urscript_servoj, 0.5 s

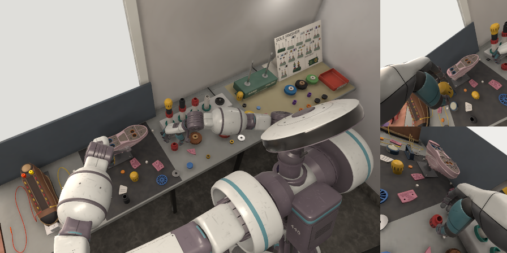R joints 63 22 -66 100 31 -67 31, 661 114 79, 0 -1 -100, 80 60 0, 51, tips 21 22 153, 34 94 155, 9 94 155. L joints 33 100 -21 124 72 -48 39, 569 471 346, 0 0 -100, -100 4 0, 35, tips 21 -29 153, 34 -85 155, 9 -84 154. Torso joints 510. Base. Camera -110 476 1403, 50 -30 -81, -51 -86 1
servoj([1.1056, 0.3867, -1.1570, 1.7520, 0.5401, -1.1663, 0.5429]) # right
rq_move(145) # right
set_thumb([0.021, 0.022, 0.153]) # right
set_index([0.034, 0.094, 0.155]) # right
set_middle([0.009, 0.094, 0.155]) # right
servoj([0.5736, 1.7505, -0.3666, 2.1618, 1.2565, -0.8313, 0.6805]) # left
rq_move(180) # left
set_thumb([0.021, -0.029, 0.153]) # left
set_index([0.034, -0.085, 0.155]) # left
set_middle([0.009, -0.084, 0.154]) # left
set_torso([0.510])
set_base([0.000, 0.000, 0.0000])

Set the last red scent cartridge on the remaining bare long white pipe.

servoj([1.1021, 0.3878, -1.1569, 1.7492, 0.5401, -1.1602, 0.5427]) # right
rq_move(146) # right
set_index([0.033, 0.094, 0.155]) # right
servoj([0.6220, 1.4159, -0.1920, 2.1768, 1.1317, -1.2162, 0.6480]) # left
rq_move(212) # left
set_thumb([0.024, -0.053, 0.147]) # left
set_index([0.032, -0.071, 0.152]) # left
set_middle([0.008, -0.075, 0.151]) # left
set_torso([0.511])
set_base([0.000, 0.000, 0.0006])
